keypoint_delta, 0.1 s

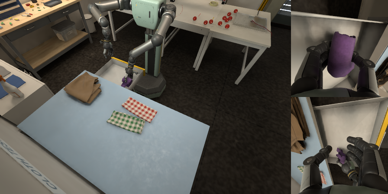R -376 871 1179, -11 98 -18, 47 21 86, 40, tips 0 -29 145, 23 28 146, 0 28 147, -23 28 147. L -192 1082 1031, -27 84 -47, -41 -54 -73, 24, tips 0 26 144, 23 -16 147, 0 -16 146, -23 -16 147. Base. Camera 1824, 0 80 60, 100 0 0

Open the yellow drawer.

R500500500502501504498499496t500501500i500500500m500499500r500499500 L507510513505508508501501503t500499500i500500500m500500499r500500500 B500500500
